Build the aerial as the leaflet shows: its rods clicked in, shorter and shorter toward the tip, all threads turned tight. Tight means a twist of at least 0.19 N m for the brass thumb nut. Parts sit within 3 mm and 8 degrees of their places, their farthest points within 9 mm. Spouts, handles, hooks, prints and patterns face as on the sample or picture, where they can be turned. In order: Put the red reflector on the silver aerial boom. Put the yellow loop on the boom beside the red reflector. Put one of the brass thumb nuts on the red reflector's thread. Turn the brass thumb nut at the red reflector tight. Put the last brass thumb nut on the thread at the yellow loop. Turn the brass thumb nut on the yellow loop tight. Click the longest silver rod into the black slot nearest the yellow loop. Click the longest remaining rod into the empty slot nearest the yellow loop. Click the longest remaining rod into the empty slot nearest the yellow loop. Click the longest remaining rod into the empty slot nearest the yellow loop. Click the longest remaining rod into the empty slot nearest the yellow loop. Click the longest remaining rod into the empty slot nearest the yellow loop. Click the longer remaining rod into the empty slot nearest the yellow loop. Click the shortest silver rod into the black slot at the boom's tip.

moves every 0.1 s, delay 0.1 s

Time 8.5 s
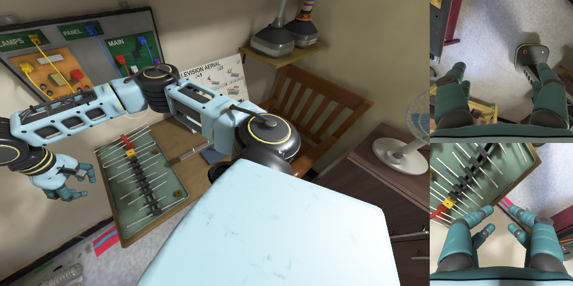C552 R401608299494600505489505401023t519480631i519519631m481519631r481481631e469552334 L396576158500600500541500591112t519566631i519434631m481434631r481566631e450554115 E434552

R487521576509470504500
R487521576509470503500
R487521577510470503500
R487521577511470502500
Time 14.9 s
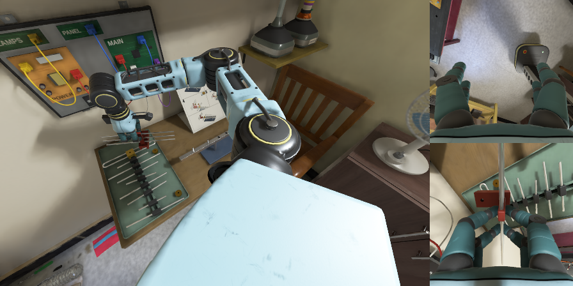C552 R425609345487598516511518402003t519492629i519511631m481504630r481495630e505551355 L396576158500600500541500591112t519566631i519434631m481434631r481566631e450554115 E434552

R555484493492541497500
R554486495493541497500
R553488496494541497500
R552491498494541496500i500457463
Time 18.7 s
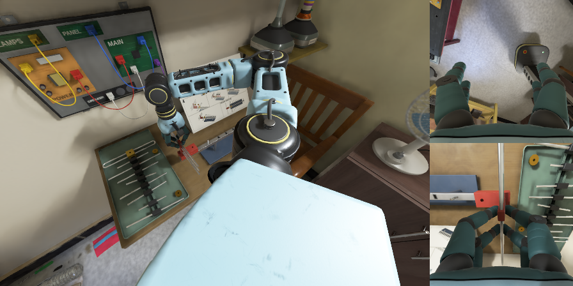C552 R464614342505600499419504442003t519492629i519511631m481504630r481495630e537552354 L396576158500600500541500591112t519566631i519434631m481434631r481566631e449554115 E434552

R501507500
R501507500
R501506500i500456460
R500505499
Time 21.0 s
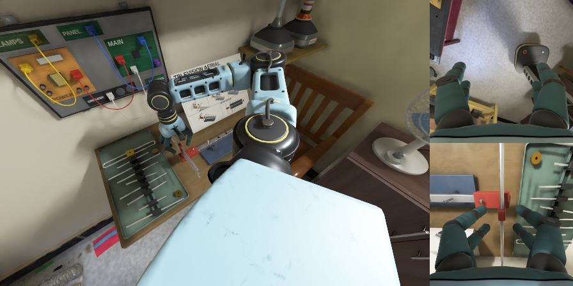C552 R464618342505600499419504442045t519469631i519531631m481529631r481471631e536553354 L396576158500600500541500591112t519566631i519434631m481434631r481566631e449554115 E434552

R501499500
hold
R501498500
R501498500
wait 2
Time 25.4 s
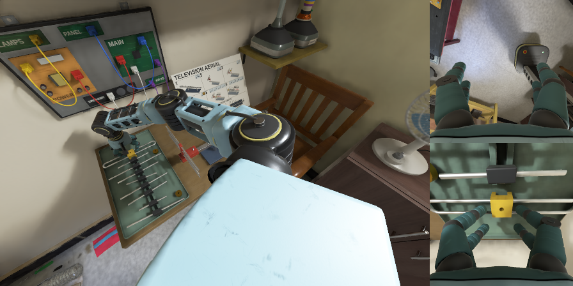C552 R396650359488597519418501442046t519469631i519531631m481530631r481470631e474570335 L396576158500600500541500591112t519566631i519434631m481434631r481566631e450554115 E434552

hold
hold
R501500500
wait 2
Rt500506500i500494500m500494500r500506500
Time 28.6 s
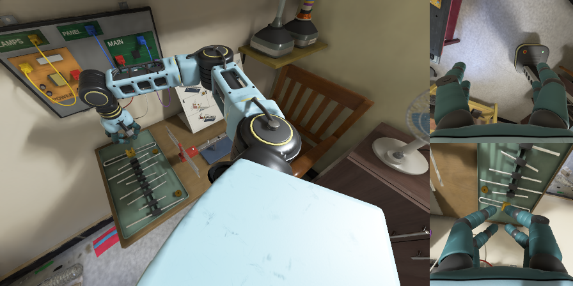C552 R419606343485598515433501426013t519485631i519514631m481514630r481486631e501550354 L396576158500600500541500591112t519566631i519434631m481434631r481566631e449554115 E434552

hold
Rr500499500
Rt500497500i500503500m500503500r500497500
R500503501500501500500t500486500i500515500m500515500r500485500
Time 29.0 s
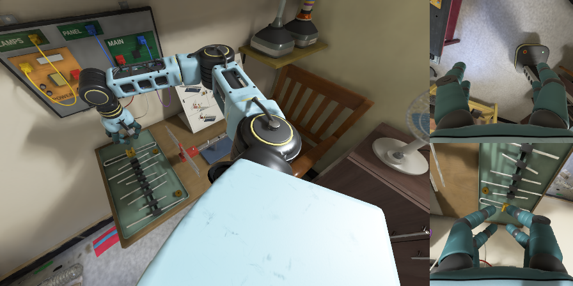C552 R420606343486598514433501426015t519484631i519516631m481516631r481485631e502549354 L396576158500600500541500591112t519566631i519434631m481434631r481566631e450554115 E434552

R497507502500502500500t500486500r500485500
R491517505500504501500t500489500
R485528507501507501500
R477541511501510501500
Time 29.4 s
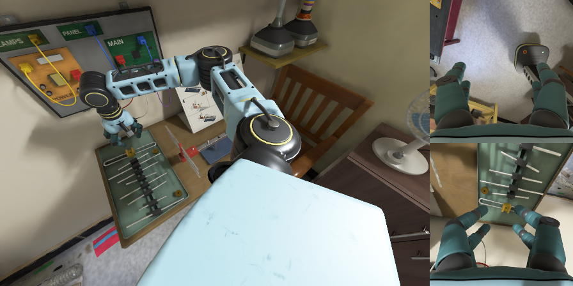C552 R418609344486598515431501427043t519470631i519529631m481529631r481471631e501550354 L396576158500600500541500591112t519566631i519434631m481434631r481566631e450554115 E434552

R471553514501513502500
R467560516502514502500
R467562516502515503500
R470556514502513503500e465524478
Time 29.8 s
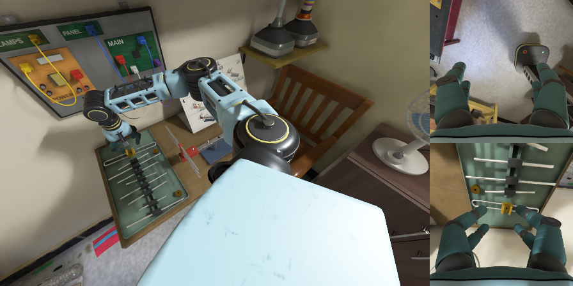C552 R409625348488598517422501437045t519469631i519530631m481530631r481469631e492556350 L396576158500600500541500591112t519566631i519434631m481434631r481566631e450554115 E434552

R475547512502511503500e468521478
R481535509502509502500
R487525506501506502500
R492514504
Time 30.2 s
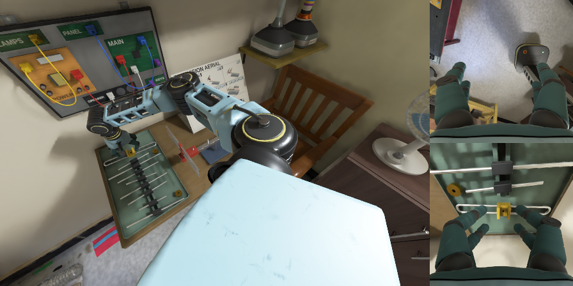C552 R401640352489597520415501447045t519469631i519530631m481531631r481469631e482563344 L396576158500600500541500591112t519566631i519434631m481434631r481566631e450554115 E434552

R497507502
hold
hold
R501500500
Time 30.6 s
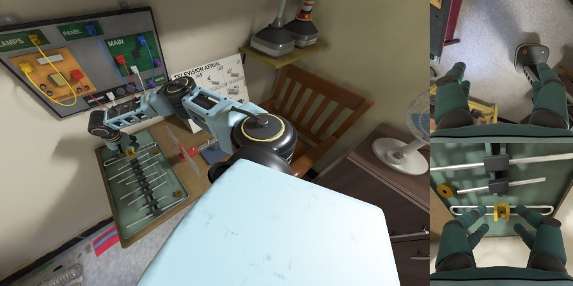C552 R400642353488597521414500449045t519469631i519530631m481531631r481469631e479565342 L396576158500600500541500591112t519566631i519434631m481434631r481566631e450554115 E434552

hold
R501500500500501500500
R501502500
R501506500
R500512500
R500519500500501500500
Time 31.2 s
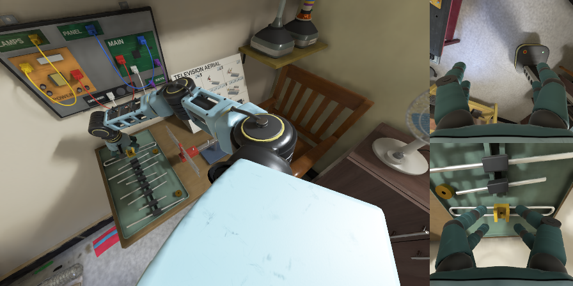C552 R400644353488597521414500449045t519469631i519530631m481531631r481469631e479565341 L396576158500600500541500591112t519566631i519434631m481434631r481566631e450554115 E434552

R500521501
R501521500
R501517500500500500500
R502512500
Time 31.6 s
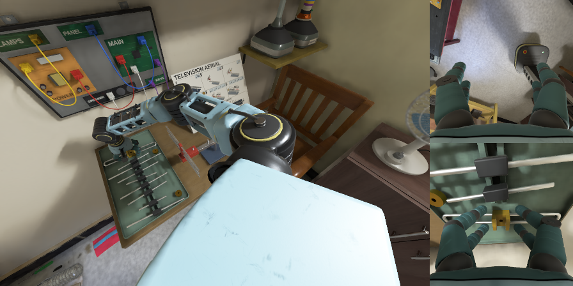C552 R399650353488597521413500450045t519469631i519530631m481531631r481469631e478569339 L396576158500600500541500591112t519566631i519434631m481434631r481566631e450554115 E434552

R501507500
hold
hold
hold
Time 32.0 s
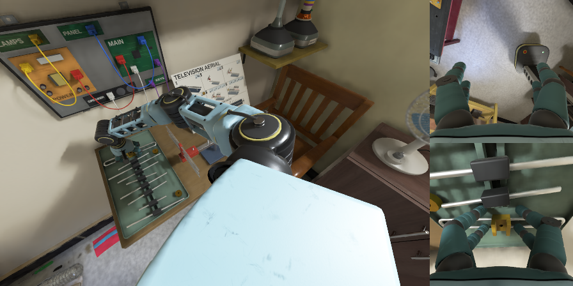C552 R399653353489597521413500450045t519469631i519530631m481531631r481469631e477570338 L396576158500600500541500591112t519566631i519434631m481434631r481566631e450554115 E434552

Rm500498500r500502500
Rm500490501r500510501
Rm500492502r500509502
Rm500491502r500509502
Rm500490500r500510500
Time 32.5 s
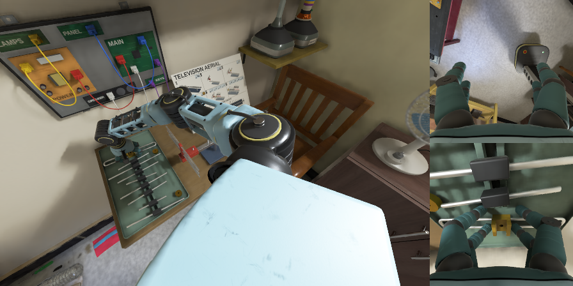C552 R399653353489597521413500450045t519469631i519530631m481524632r481476633e477570338 L396576158500600500541500591112t519566631i519434631m481434631r481566631e450554115 E434552

Rm500490500r500511500
Rm500488499r500513499
hold
Rm500488498
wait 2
R501495501
R502489500
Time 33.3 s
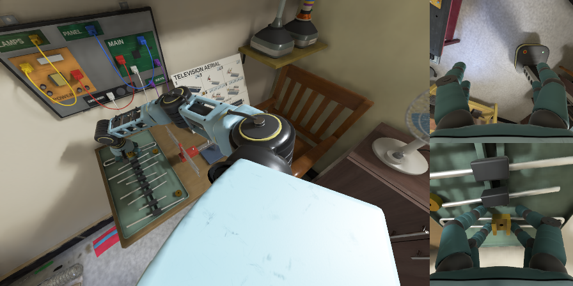C552 R399652353488597521413501450045t519469631i519530631m481523635r481477635e477570338 L396576158500600500541500591112t519566631i519434631m481434631r481566631e450554115 E434552

R502480500
R504473497500502500500
R508470492500507500500
R511470487500515500500e506482509
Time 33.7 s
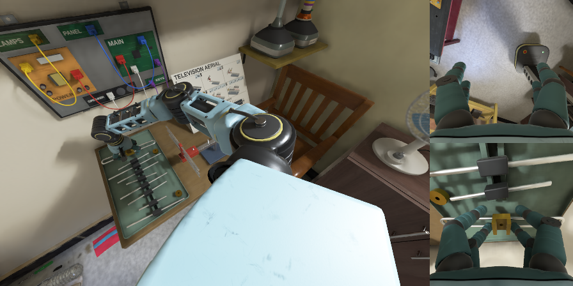C552 R400646352489597521413500451045t519469631i519530631m481523635r481477635e478568340 L396576158500600500541500591112t519566631i519434631m481434631r481566631e450554114 E434552

R512474485499524500500
R511477486499532500500
R509481489500538500500
R507485491500541500500
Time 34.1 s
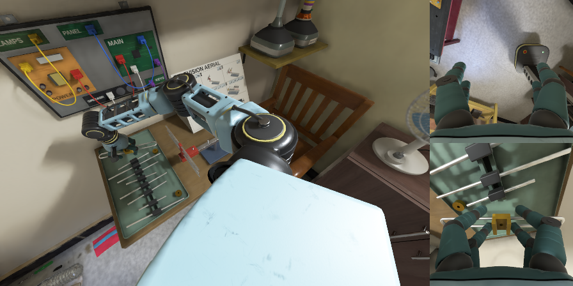C552 R403638348494597523403500475045t519469631i519530631m481523635r481477635e480563342 L396576158500600500541500591112t519566631i519434631m481434631r481566631e450554115 E434552

R505487493500541500500
R504489494500541500500
R504491496500541500500
R503492497500542500500
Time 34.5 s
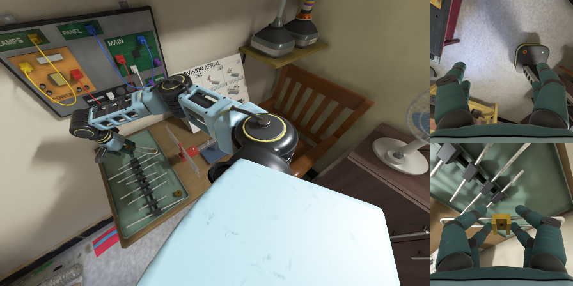C552 R404634346505597523402500519045t519469631i519530631m481523635r481477635e477562340 L396576158500600500541500591112t519566631i519434631m481434631r481566631e450554115 E434552

R503493499500542500500e485499487
R502493499499541500500
R502494500498541501500
R502495500497541503500
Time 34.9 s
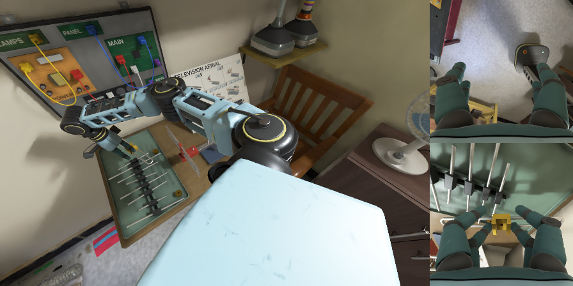C552 R405632345514597518420500560045t519469631i519530631m481523635r481477635e473562337 L396576158500600500541500591112t519566631i519434631m481434631r481566631e450554115 E434552

R502496501496540506500
R502496502495540508500
R502496502495539510500
R502497502495539512500e517500516
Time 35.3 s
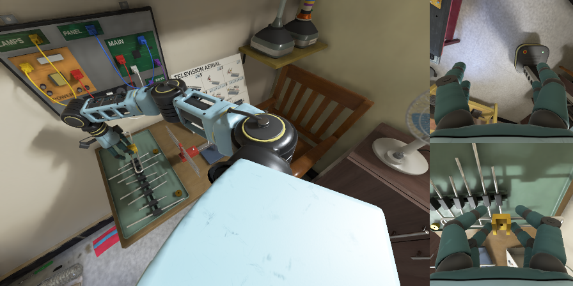C552 R405631345514599507454500589045t519469631i519530631m481523635r481477635e473563337 L396576158500600500541500591112t519566631i519434631m481434631r481566631e450554115 E434552

R502497502496538514500
R502498503497538516500
R502498503499537518500
R502499503500537519500
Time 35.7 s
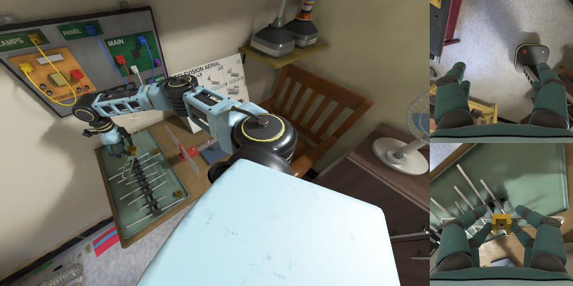C552 R405630345500600501493499600045t519469631i519530631m481523635r481477635e480563342 L396576158500600500541500591112t519566631i519434631m481434631r481566631e450554115 E434552

R502500502502536521500
R501501502504535522500
R500501502506534523500
R500502502509533523500
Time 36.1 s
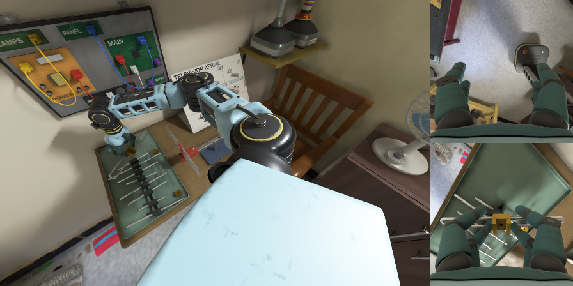C552 R404631346480598508532499595045t519469631i519530631m481523635r481477635e490564348 L396576158500600500541500591112t519566631i519434631m481434631r481566631e450554115 E434552

R499502502512532523500e515504505
R499504502514530523500
R498505501516526523500e502518496
R496506500517523522500e505545487
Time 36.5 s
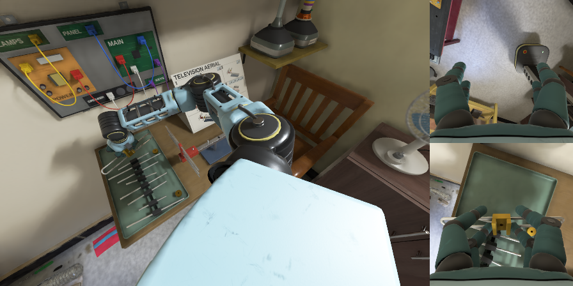C552 R403632348464588531563498578045t519469631i519530631m481523635r481477635e496566350 L396576158500600500541500591112t519566631i519434631m481434631r481566631e450554115 E434552

R495507502520519522500e509571474
R495510506523517523500e514586460
R497514512524514522500e517584451
R498518515524510520500e518572448
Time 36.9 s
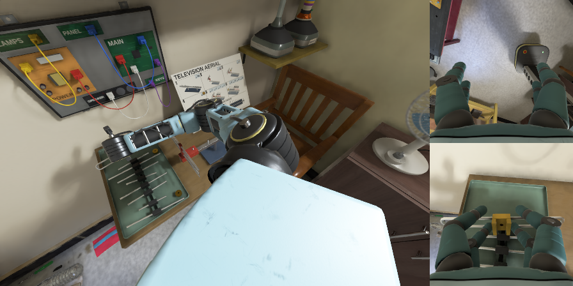C552 R400634349453568556577500564045t519469631i519530631m481523635r481477635e498583344 L396576158500600500541500591112t519566631i519434631m481434631r481566631e450554115 E434552

R500520515520506515500e515555453
R500520513515503510500e510537463
R501516509e506522476
R500501503500500500500
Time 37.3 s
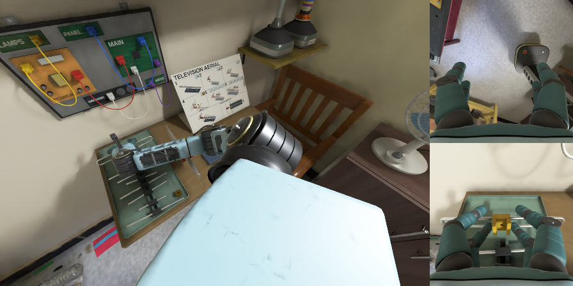C552 R399637352448551569580501560045t519469631i519530631m481523635r481477635e501600333 L396576158500600500541500591112t519566631i519434631m481434631r481566631e449554116 E434552

hold
hold
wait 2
R501496501499500499500
R503491499498500497500e501502498
